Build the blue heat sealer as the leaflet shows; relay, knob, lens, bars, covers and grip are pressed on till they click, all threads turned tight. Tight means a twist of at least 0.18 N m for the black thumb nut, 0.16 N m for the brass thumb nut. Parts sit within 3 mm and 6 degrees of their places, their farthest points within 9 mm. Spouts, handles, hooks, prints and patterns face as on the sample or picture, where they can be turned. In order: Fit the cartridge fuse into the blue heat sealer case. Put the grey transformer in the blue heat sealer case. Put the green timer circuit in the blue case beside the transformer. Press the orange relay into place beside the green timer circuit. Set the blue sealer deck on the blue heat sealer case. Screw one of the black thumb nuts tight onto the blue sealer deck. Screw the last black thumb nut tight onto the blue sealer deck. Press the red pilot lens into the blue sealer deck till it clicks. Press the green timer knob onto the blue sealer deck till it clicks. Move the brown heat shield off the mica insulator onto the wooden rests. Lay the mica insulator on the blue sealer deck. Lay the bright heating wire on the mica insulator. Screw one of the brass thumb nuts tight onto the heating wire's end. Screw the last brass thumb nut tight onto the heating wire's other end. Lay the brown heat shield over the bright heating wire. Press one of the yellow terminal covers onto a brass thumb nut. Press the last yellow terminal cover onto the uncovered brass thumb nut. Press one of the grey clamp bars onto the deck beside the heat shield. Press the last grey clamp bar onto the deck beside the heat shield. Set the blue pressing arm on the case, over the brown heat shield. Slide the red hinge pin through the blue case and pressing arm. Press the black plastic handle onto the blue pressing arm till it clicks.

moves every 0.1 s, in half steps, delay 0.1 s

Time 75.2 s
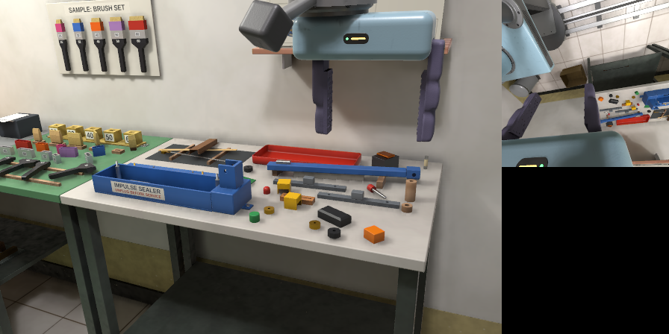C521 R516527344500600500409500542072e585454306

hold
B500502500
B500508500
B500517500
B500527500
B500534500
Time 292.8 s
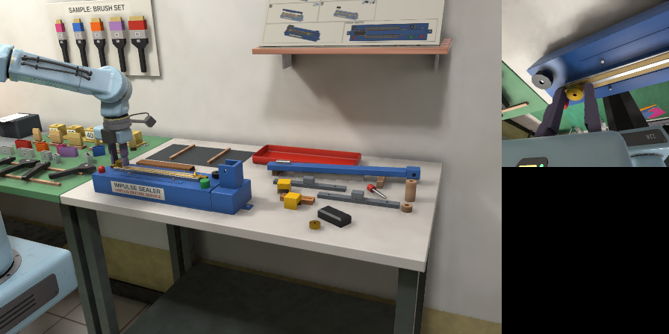C521 R413595521500600501596500474030e342517489

R502498516500384500500
R498500514500388500500
R494500514500386500500
R492500512500384500500e534458490
R490500510500386500500e532462488
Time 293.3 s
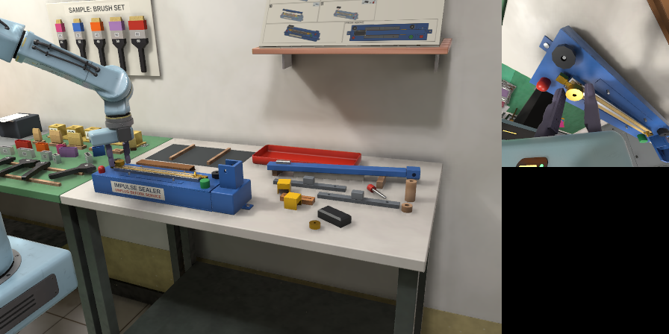C521 R412595525499600500567500574030e353504486

R488500508500386500500e534462486
R486498504500388500500
R484498502500384500500
R484500498500384500500
R486500494498384500500
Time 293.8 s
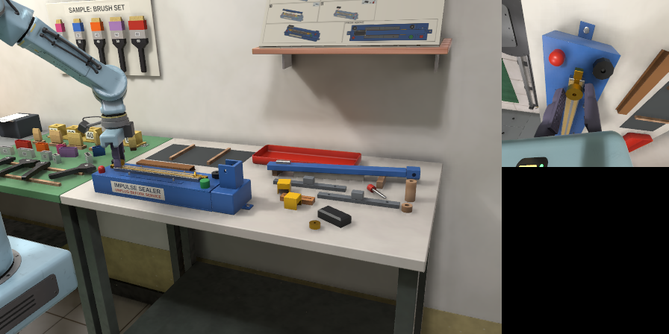C521 R408595525499600500465500594030e363493481

R488500490498386500500
R490500490500388500500e536472484
R492500488500384500500e538474484
R494500486500386500500e542474482
R500500484500386500500e546476482
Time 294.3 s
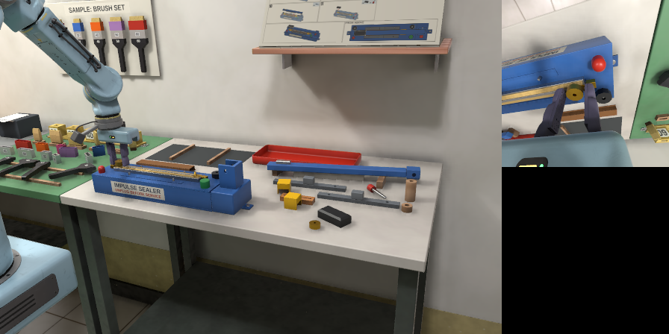C521 R405595522501600499401501512030e374485477

R502500484500386500500e548478482
R504500486500386500500e548482484
R508500488500386500500
R510498488500384500500
R512500490500386500500
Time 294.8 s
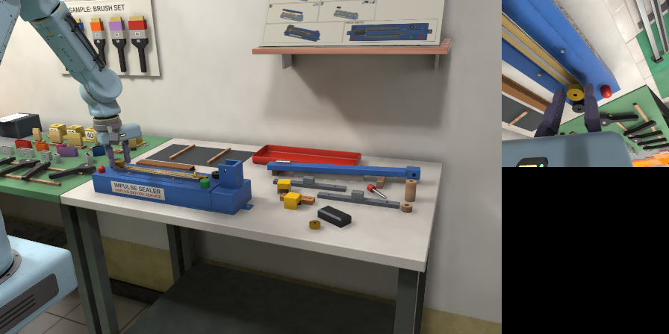C521 R407595519501600500436501423030e388480472

R514500494500386500500
R516500498500386500500
R516500500500384500500e550502490
R514500504500388500500e546506492
R512500508498388500500e550508492
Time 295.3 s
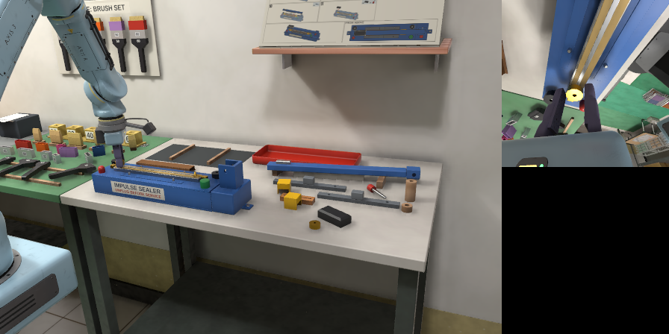C521 R410595519502600502538501408030e402480468

R512500508498390500500e552510492
R506500510500410502500e540510494
R500500508500436502500e532510496
R498500506500466500500e520506498
R500500502
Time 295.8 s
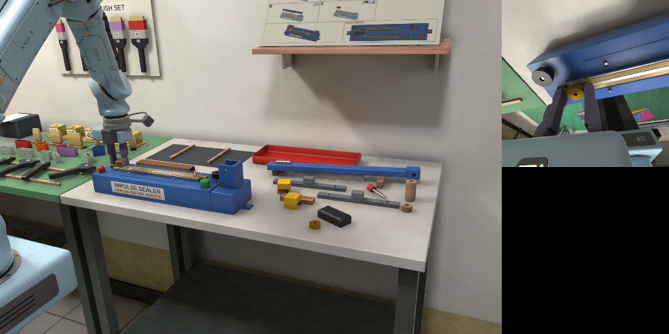C521 R412595521501600502590500457030e412483467

hold
hold
R498500500500508500487
R498500500500518500500
R496500498500538500500
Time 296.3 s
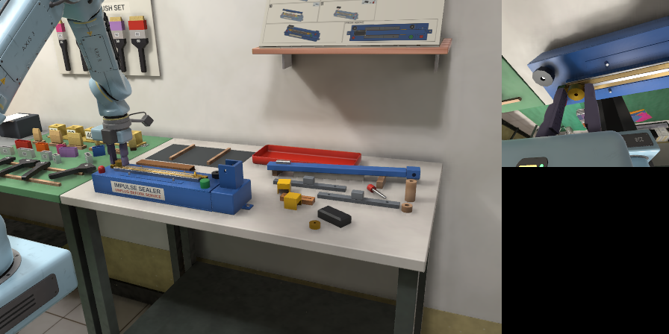C521 R411595521501600502587500451022e411483467

R498500494500560500500
R496500492500582500491
R494500492500602500500
R490500494500614500500
R490500496500618500500e444494510
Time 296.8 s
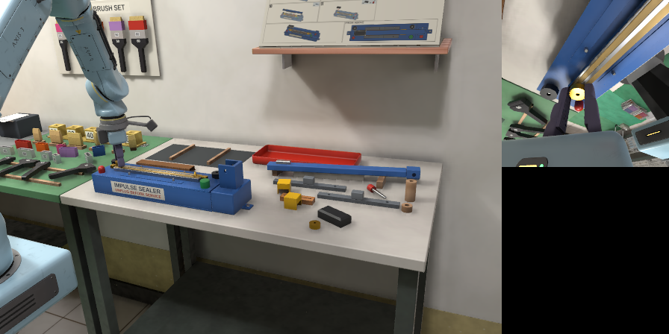C521 R410595519501600501524501403021e402481469

R488500498500616500500e442498512
R488500500500616500500e444500512
R490500502500612500500
R490500504500612500500
R492500508498612500500
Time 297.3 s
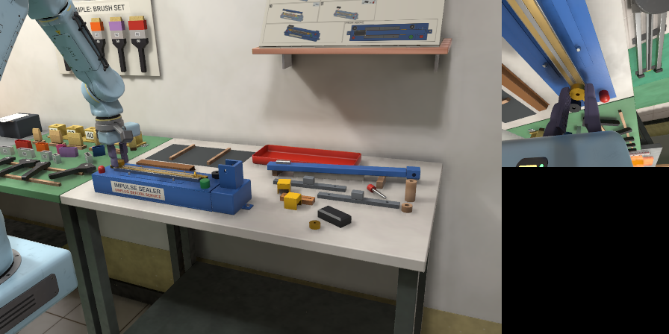C521 R407595520501600500419501442021e388481472

R494500510498616500500
R496500510500616500500
R498500512500614500500e446518518
R500500512500614500500
R502500512500612500500
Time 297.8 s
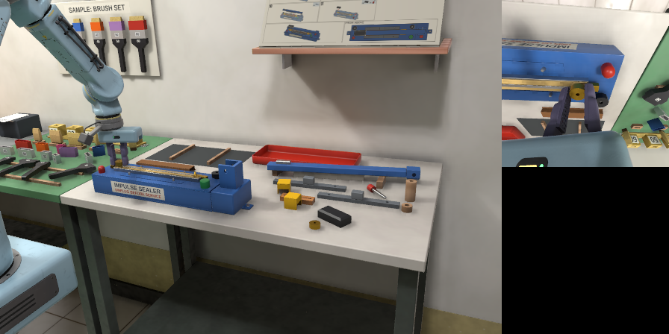C521 R406595523500600500407500536021e375485477

R506500510500614500500
R508500510500614500500
R510500508500612500500
R512500506500612500500e454536518
R512500504500614500500
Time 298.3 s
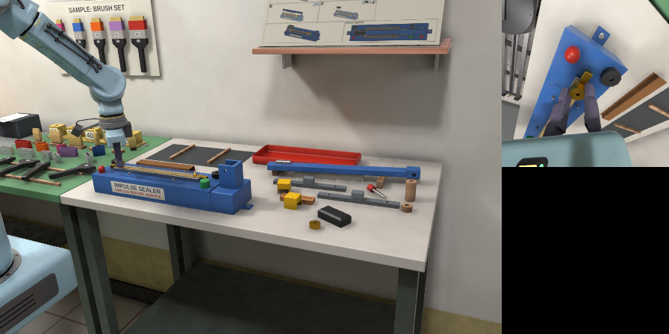C521 R408595524499600500489500599021e363493481

R512500502500612500500
R512500498500614500500
R512500496500614500500
R510500494500614500500e460546514
R510500492500614500500e460550514
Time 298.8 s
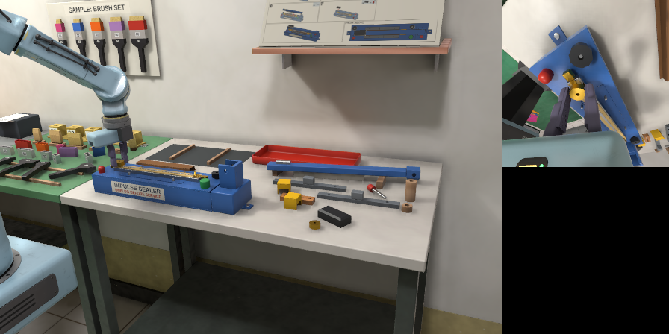C521 R411595523499600501582500557021e352503485

R508500490500616500500e460550512
R506500490500614500500e464550512
R502500488500616500500e464552510
R500500488500614500500e466552508
R498500488500616500500e468556508
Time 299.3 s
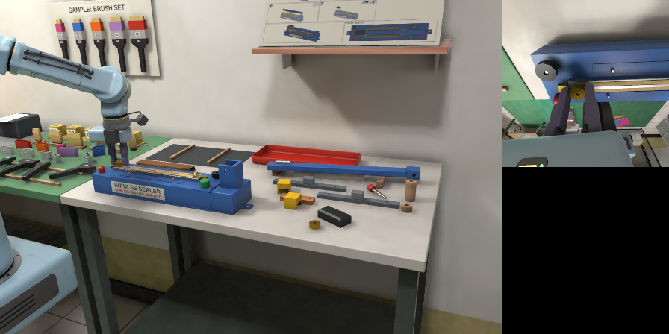C521 R411595520500600501582500443021e341517488

R496500490500614500500e468558506
R494500492500614500500
R492500494500610500500
R492500496500590500500
R494500496500564500500e482550502
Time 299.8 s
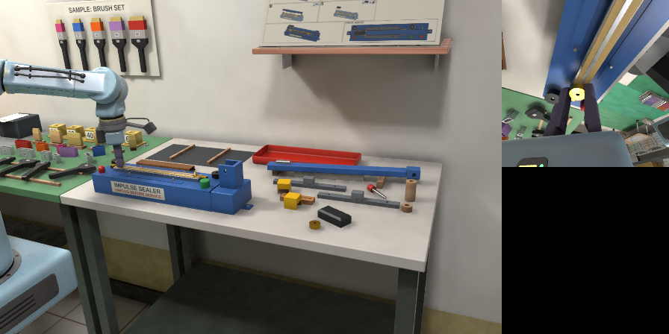C521 R410595519501600501507501400021e334532489

R498500498500532500500
R500500498500510500500
R500500498
hold
R500500498500498500510
R500500494500496500509
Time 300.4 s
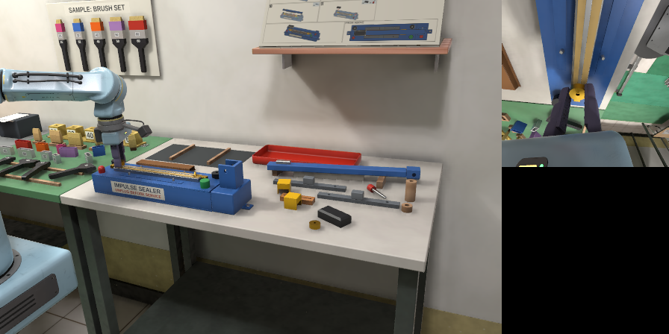C521 R409595519501600501492501400021e333536490

R502500492500490500500
R504502496500472500500
R506500500500450500500
R510500504500422500500
R512500506500402500500
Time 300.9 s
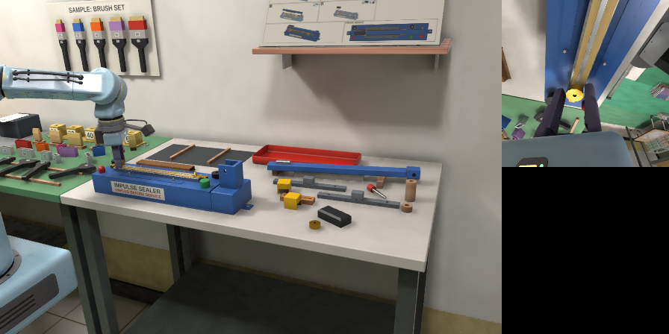C521 R411596518501600501531500405031e335530489

R512500508500390500500
R510498510500384500500
R508498512500384500500e532450496
R506500514500384500500
R500500516500384500500
